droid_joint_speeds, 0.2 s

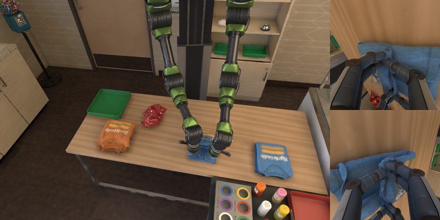R joints -18 36 47 -1 -81 -152, 564 -26 43, -60 11 -79, -78 13 61, 0, tips 0 -4 140, 12 7 144, -12 8 144. L joints -11 43 35 13 -78 162, 593 93 43, -60 11 -79, 66 -47 -58, 0, tips 0 5 141, 12 -7 144, -12 -7 144. Torso joints 678. Base. Camera 1344 -116 1190, -68 -6 -73, -3 100 -6

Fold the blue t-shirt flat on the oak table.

[-0.01, -0.09, 0.20, -0.05, 0.01, 0.01, 1.00, 0.000, -0.028, 0.023, 0.000, 0.026, 0.020, 0.000, 0.025, 0.016, 0.00, -0.17, 0.34, 0.00, -0.02, 0.01, 1.00, 0.000, 0.038, 0.029, 0.000, -0.030, 0.025, 0.000, -0.031, 0.024, 0.000, 0.000, 0.000, 0.00]
